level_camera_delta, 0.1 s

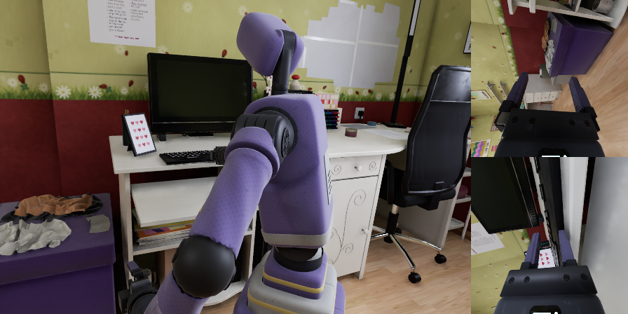R -58 318 1165, -32 23 92, 7 97 -21, 30. L -208 471 586, -50 19 84, 10 98 -16, 68. Camera 1062, 1 27 96, 100 -6 0

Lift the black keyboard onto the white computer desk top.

R495500511500500500501 L500500500
